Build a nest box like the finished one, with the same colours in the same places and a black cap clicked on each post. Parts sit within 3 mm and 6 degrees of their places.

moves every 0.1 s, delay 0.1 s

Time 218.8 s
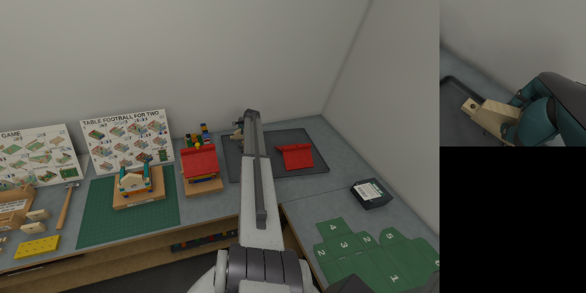C546 R530714487500600500487500599014t515534622i524563623m506563623r492531577l482532569e534658435 E464546

R499497500t502520492i498489497m500490496r500499496l502500496
R499494500t502519493r500499496l502500496
R500493500r500499496l501499496
R500495500r500499496l500499496
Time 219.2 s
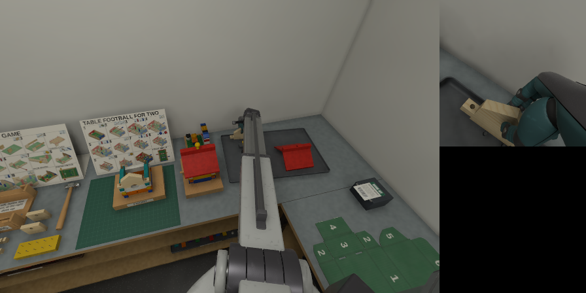C546 R530712486500600500487500599013t515535621i523562623m507562623r492529572l484532563e534657435 E464546

Rr500499496l500499496
Rt501519492r500499496
Rr500499496l500500497
R499498500
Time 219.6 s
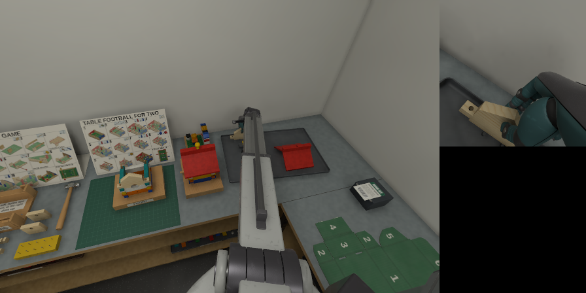C546 R530711486500600500487500599013t515534621i523562623m507562623r492528568l483531559e534656435 E464546

R499494499i499490497m499489495r500500497
R499488497
R497478489500499500500
R495470479
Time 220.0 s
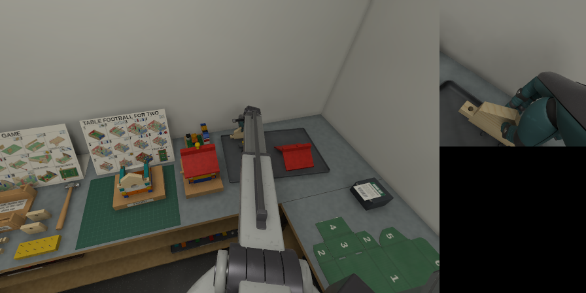C546 R530707485500600500487500599013t515534621i523562622m507562622r492528566l483531557e534653434 E464546

R489468470500499500500i499491498r500501498
R483468465500499500500
R478470463500499500500
R474473463501499500500
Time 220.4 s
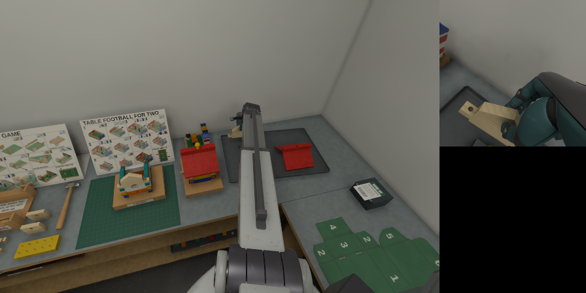C546 R524693472500600501485499599013t515534621i524562623m507562622r492528565l483531557e530641422 E464546

R469476464501498500500
R466477466
R464479468500499500500
R461480470501498500500
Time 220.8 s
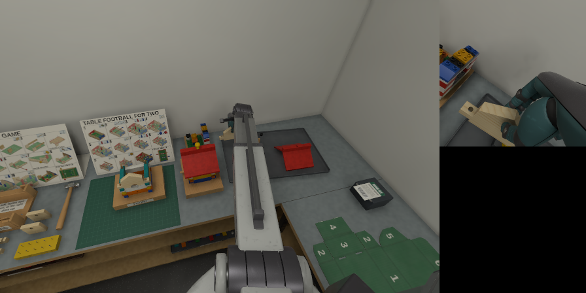C546 R511682456500600503483498599013t515534621i524562623m507562622r492529564l483531557e520632405 E464546

R459482472
R457483473500499501500
R456484475500499501500
R455486476500498500500
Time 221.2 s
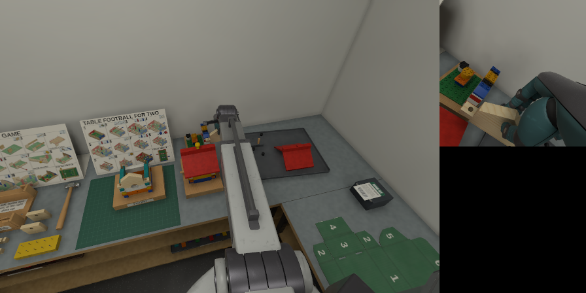C546 R492674443500600504481496598013t515534621i524562623m507562622r492529564l483531557e506625391 E464546

R454487477500498500500
R453487479
R453489480500499501500
R452490481500498500500
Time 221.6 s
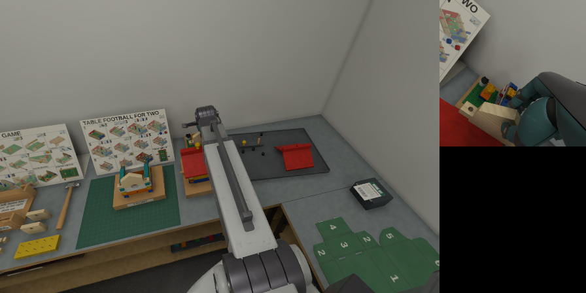C546 R472668433500600505480495598013t515534621i524562623m507562622r492529564l483531557e490620381 E464546

R451491482499498500500
R451492483
R450494484499499501500
R450495485499498501500
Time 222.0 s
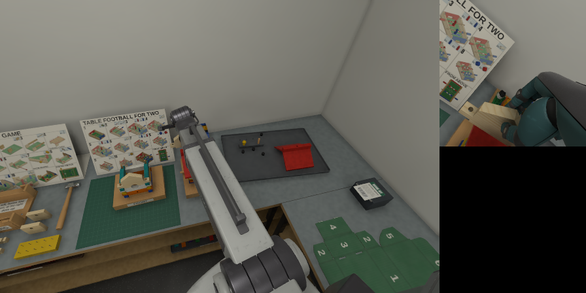C546 R451665424500600504478496597013t515534621i524562623m507562622r492529564l483531557e473617374 E464546

R450496485498498500500
R449498485
R449500486498499501500
R450502487498498501500t502518493r499500498
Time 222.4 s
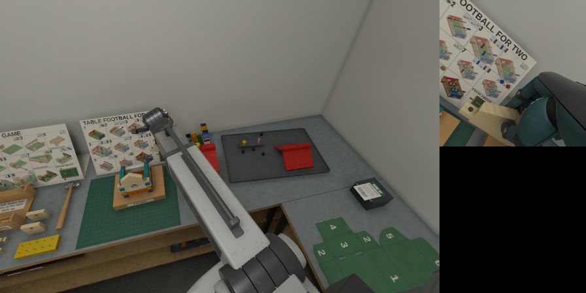C546 R428663417501600502476498597013t515534621i524562623m507562622r492529564l483531557e455615370 E464546

R450505488
R450508487499498500500
R452513488
R456518489499499501500
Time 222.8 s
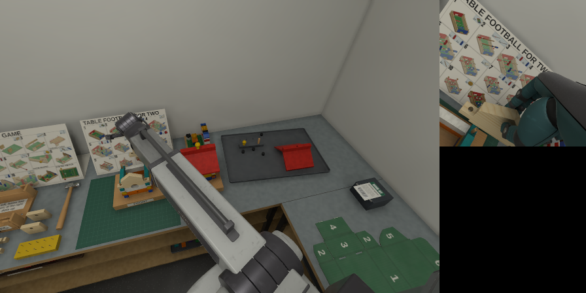C546 R406666411501600501473500596013t515534622i524562623m507562622r492528564l483531557e436616367 E464546

R466521491499499501500
R477522494
R488518497
R496512500500499501500
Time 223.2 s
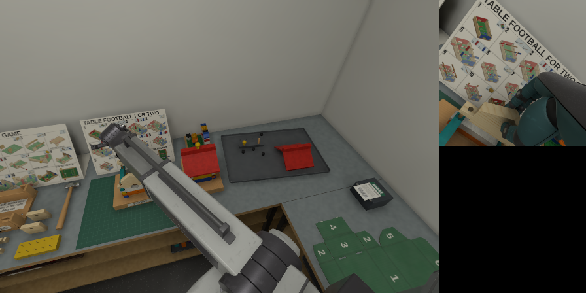C546 R392676407500600500473500596013t515534622i524562623m507562622r492528564l483531557e422623365 E464546

R500506501
hold
hold
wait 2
R502499501
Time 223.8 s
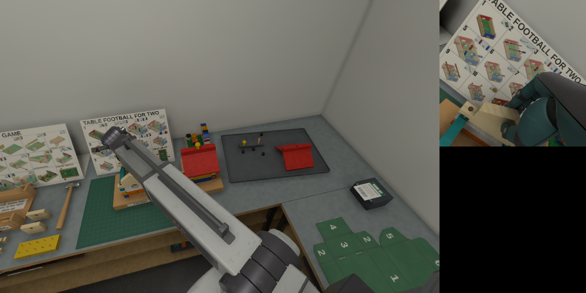C546 R392678407500600500472500596013t515534622i524562623m507562622r492528564l483531557e422626364 E464546

R502499502
R502500502
hold
hold
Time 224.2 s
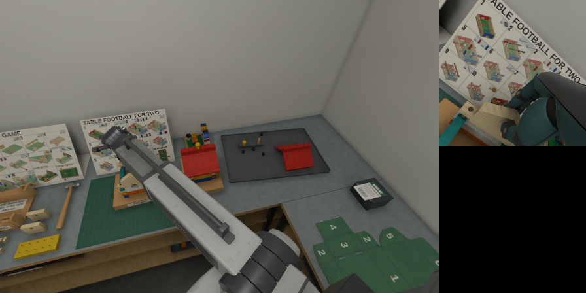C546 R392678407500600500472500596013t515534622i524562623m507562622r492528564l483531557e422626365 E464546

hold
R500498500501501500500
R501496499502501501500
R501495499502501502500
R501495500
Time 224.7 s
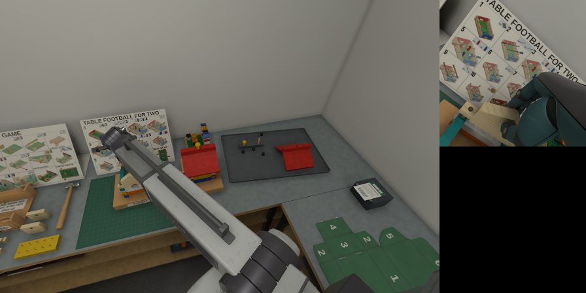C546 R392677407499600502473498596013t515534622i524562623m507562622r492528564l483531557e422626363 E464546

hold
hold
hold
R501501501
R500503501
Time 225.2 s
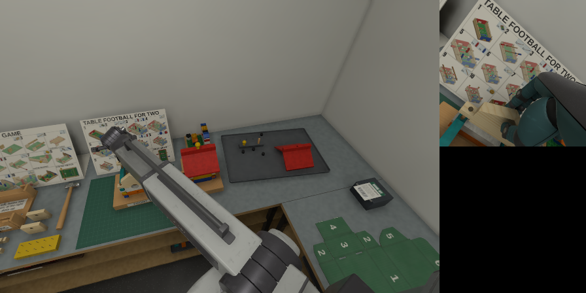C546 R392676406498600503473497596013t515534622i524562623m507562622r492528564l483531557e423625363 E464546

R500504501
R500505501
R501507501
R501508501
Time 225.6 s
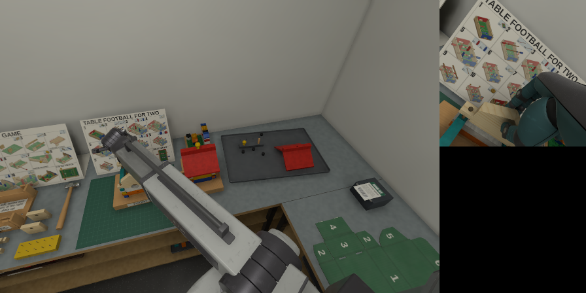C546 R392678407498600503473497596013t515534622i524562623m507562622r492528564l483531557e423627363 E464546

R501508501500500501500
R500507502
R500506502
R501505501
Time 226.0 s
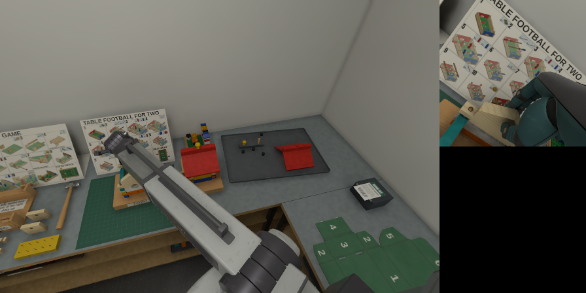C546 R392681407497600503473497596013t515534622i524562623m507562622r492528564l483531557e423630363 E464546

hold
hold
R500500501
hold
hold
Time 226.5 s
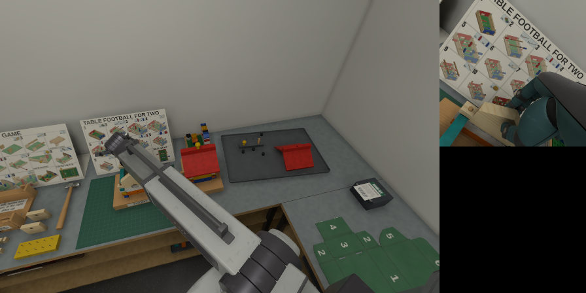C546 R392682407497600503473497596013t515534622i524562623m507562622r492528564l483531557e423631363 E464546

hold
R500501501
R500503500
R501503500
R501502501t501513495i499493498m499492496
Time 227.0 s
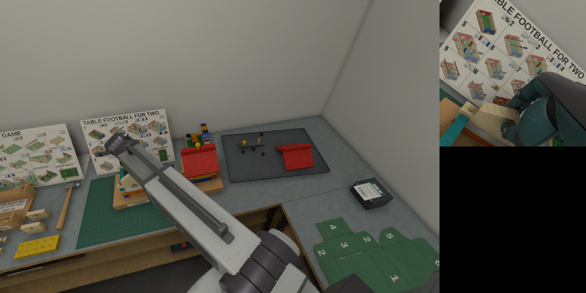C546 R392683407497600503473497596013t515534622i524562623m507562622r492528564l483531557e423632363 E464546

Rt500504499i500498500m499497499r500500499
Rt500499500i500501500m500501500r500500501
Rr499500500
Ri500501500m500501500r500500499
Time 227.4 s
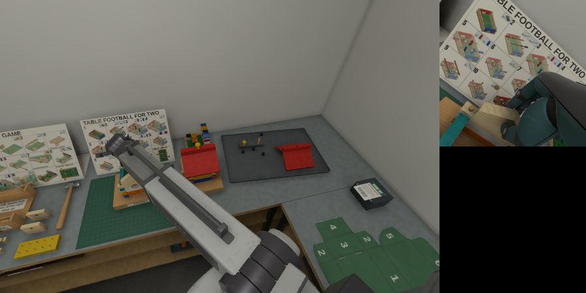C546 R392684407497600503473497596016t515532622i524563623m507563623r492528565l483531557e423632363 E464546

Rt500499500i500501500m500501500r500500499
Rt500497500i500504500m500503500
Rt500496500i500506500m500504500
Rt500496500i500503500m500503500r500500502l500500502
Rr500500503l500500506
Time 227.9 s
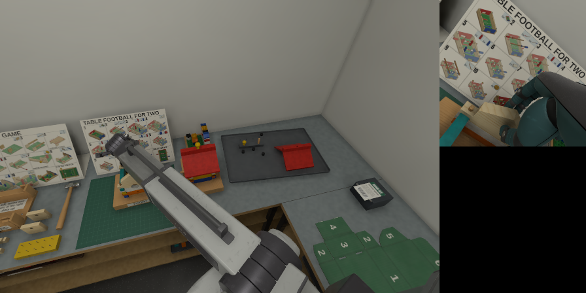C546 R392684407497600503473497596023t515529622i524568623m507567623r492528565l483531557e423632363 E464546

Rr499502507l500501510
Rr499501506l500501506
Rm499500500
Rr500501503l500501502
